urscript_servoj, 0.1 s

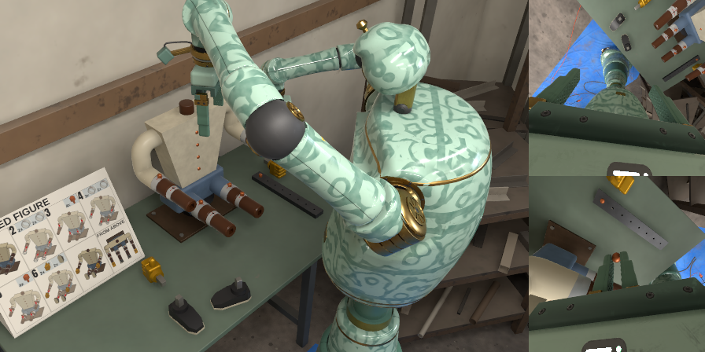R joints 33 83 -45 100 113 -91 -61, 356 -487 253, 0 7 -100, -98 -21 -2, 12. L joints 138 18 -103 78 -93 128 -167, 403 83 656, 0 0 -100, 0 -100 0, 110. Torso joints 532. Base. Camera 146 1044 1268, 12 -78 -61, -99 -17 2
servoj([0.5748, 1.4400, -0.7922, 1.7393, 1.9646, -1.5968, -1.0594]) # right
rq_move(226) # right
servoj([2.4095, 0.3110, -1.8059, 1.3530, -1.6149, 2.2279, -2.9068]) # left
rq_move(0) # left
set_torso([0.532])
set_base([0.000, 0.000, 0.0000])

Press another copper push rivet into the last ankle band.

servoj([0.6531, 1.4526, -0.7375, 1.8446, 2.0501, -1.6948, -1.0633]) # right
rq_move(232) # right
set_base([0.000, 0.000, -0.0001])
